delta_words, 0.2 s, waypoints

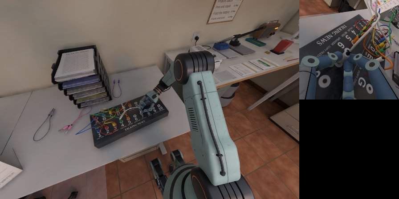R -59 568 366, -68 42 -60, -68 -5 73, 6, tips 0 -23 146, 6 1 147, -5 0 146. Base. Camera 1394, 0 79 62, 100 0 0

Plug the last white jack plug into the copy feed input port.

R down 3 away 1 tipaway 0 open 11t500516492i475488481m524489482 B500500500
